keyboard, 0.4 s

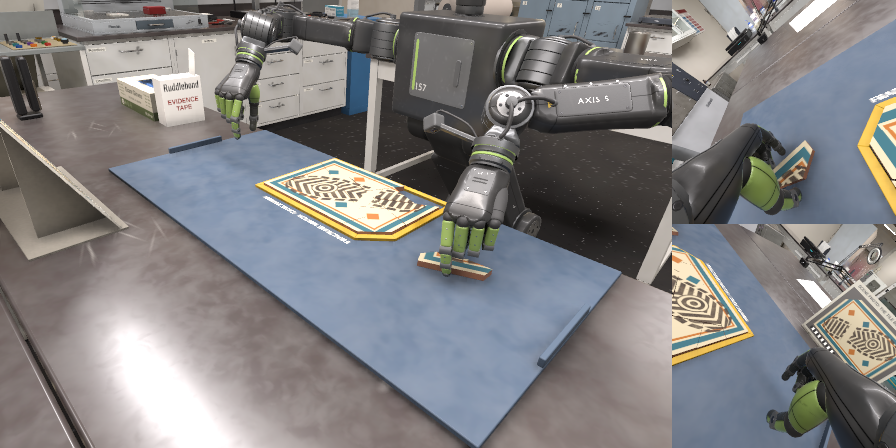R -194 315 975, 0 100 -1, -37 -1 -93, 30, tips 15 15 125, 15 78 125, 6 44 74, -10 40 66, -22 39 60. L 186 370 561, -1 100 -2, 50 2 87, 34, tips 15 -13 124, 15 -80 125, 6 -44 74, -10 -40 66, -21 -39 59. Base. Camera 399, 1 49 87, 100 -2 0

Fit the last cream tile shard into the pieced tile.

R> x1 L> a1 f2 x13 thumb 0 -12 0 index 0 12 0
